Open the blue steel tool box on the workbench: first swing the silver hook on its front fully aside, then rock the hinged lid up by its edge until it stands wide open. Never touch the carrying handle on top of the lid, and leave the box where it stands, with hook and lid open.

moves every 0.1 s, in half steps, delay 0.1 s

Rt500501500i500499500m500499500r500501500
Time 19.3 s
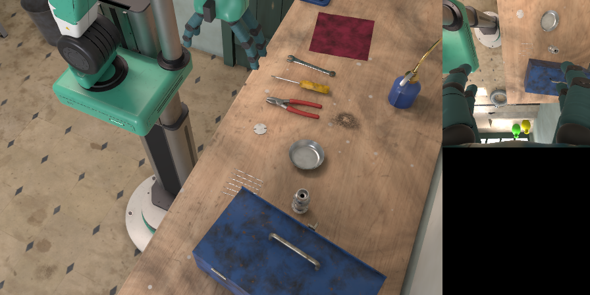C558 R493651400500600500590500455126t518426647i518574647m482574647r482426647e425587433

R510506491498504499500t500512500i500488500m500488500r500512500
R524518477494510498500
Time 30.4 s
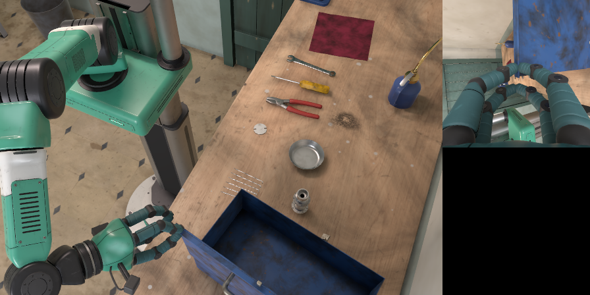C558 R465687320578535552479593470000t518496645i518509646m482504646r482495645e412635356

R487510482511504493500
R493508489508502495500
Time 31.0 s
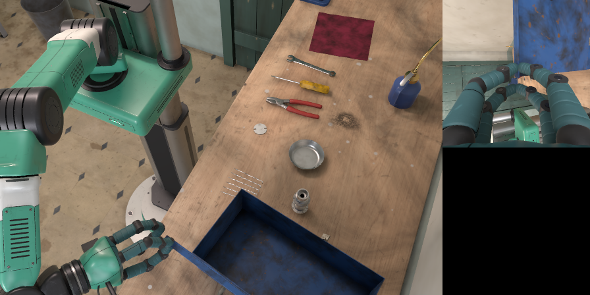C558 R462688317581526553484596477000t519496645i518509646m482504646r482495645e410640353

R500504500t500512494i500480490m500481490r500518491
R496502499t500501500i500499500m500499500r500501500
R486494497t500498500i500502500m500502500r500498500
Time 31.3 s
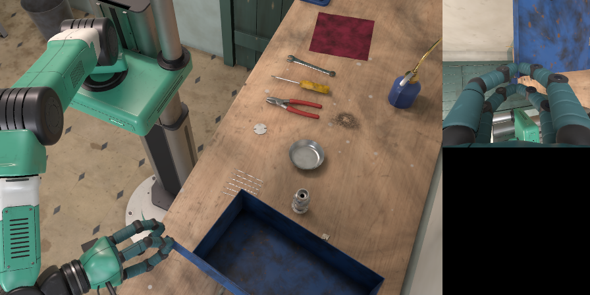C558 R462688316581526553484596477000t519496646i518510647m482505646r482494646e410640353

R475484497499502502500t500496500i500504500m500504500r500496500
R459464501497506503500t500488500i500509499m500511500r500491500
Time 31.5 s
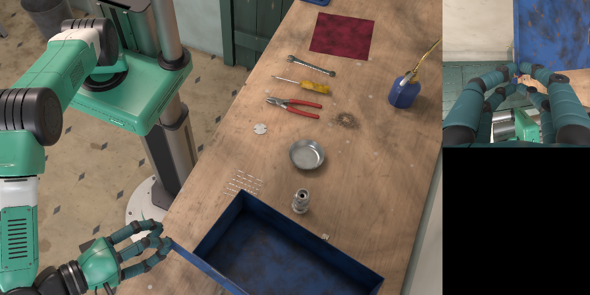C558 R460687316581527552483596477004t519494646i518514647m482507646r482492646e409640353

R447446505494510504500t500476501i500522498m500523500r500479500
R444434513493514508500t500475501i500522500m500525501r500476501
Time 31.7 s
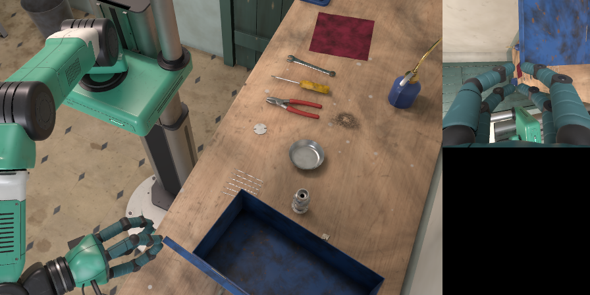C558 R455681316582529549481595476020t519484646i518520647m482515647r482485646e405634356

R445430520492518510500i500515500m500519500
R452428525490518509500i500505500
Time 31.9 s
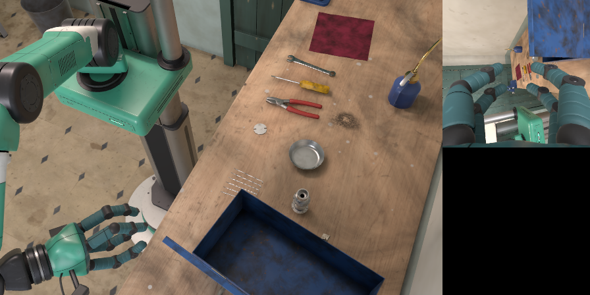C558 R449674318584533542476594475049t519469647i518534647m482530647r482470647e402626362

R458434527491516507500t500497500
R469448520493514506500m500502500r500498500
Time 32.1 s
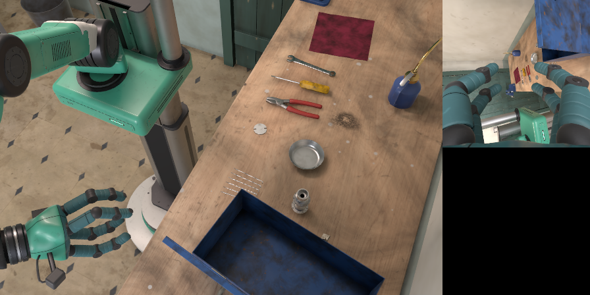C558 R445667321586537536472592473052t519466647i518534647m482533647r482467647e399618368

R477462515496510505500
R488480508
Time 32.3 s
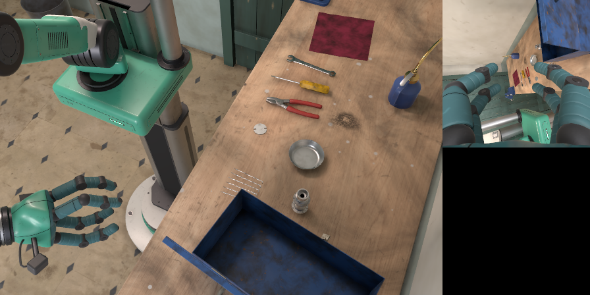C558 R442663322587539532469591473053t519466647i518534646m482534647r482466647e398614372

hold
R500500500500500500500
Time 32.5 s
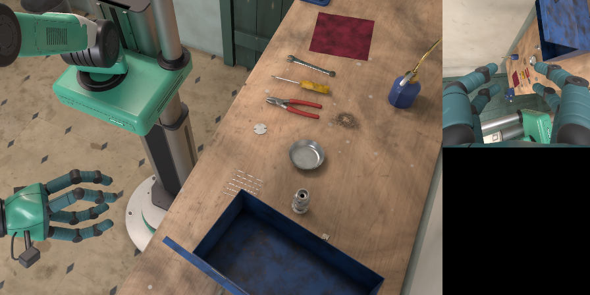C558 R441662323587539531469591473053t519466647i518534646m482534647r482466647e398613373

hold
hold
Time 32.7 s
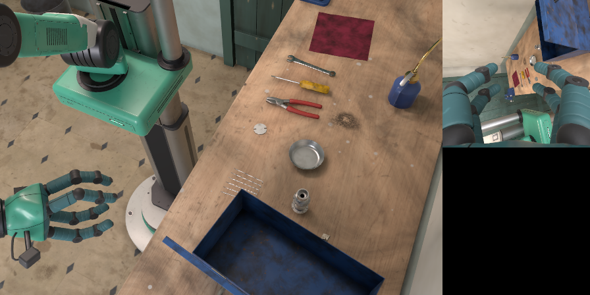C558 R441662323587539531469591472053t519466647i518534646m482534647r482466647e398613374

hold
hold
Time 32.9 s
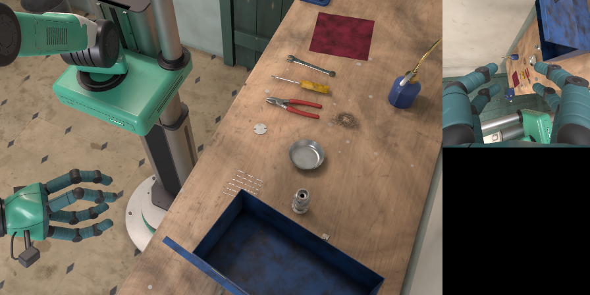C558 R441662323587539531469591472053t519466647i518534646m482534647r482466647e398613374

hold
hold
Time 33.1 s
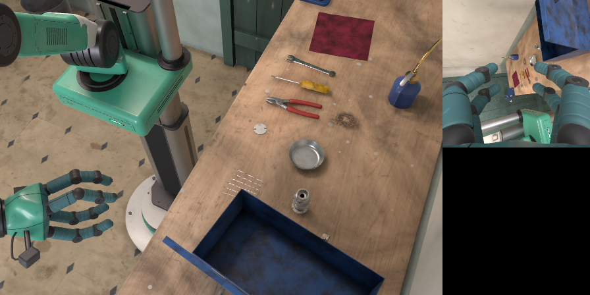C558 R441662323587539531469591472053t519466647i518534646m482534647r482466647e398613374

hold
hold
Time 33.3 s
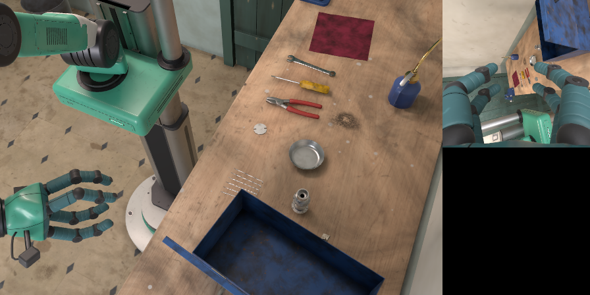C558 R441662323587539531469591472053t519466647i518534646m482534647r482466647e398613374

hold
hold
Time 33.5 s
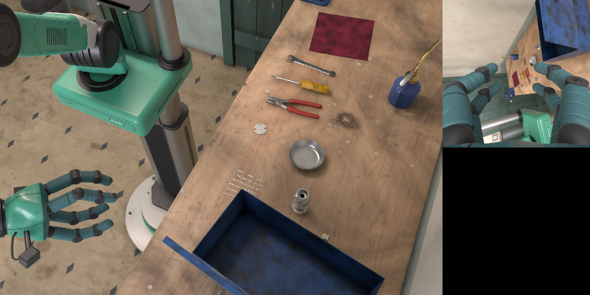C558 R441662323587539531469591472053t519466647i518534646m482534647r482466647e398613374

done
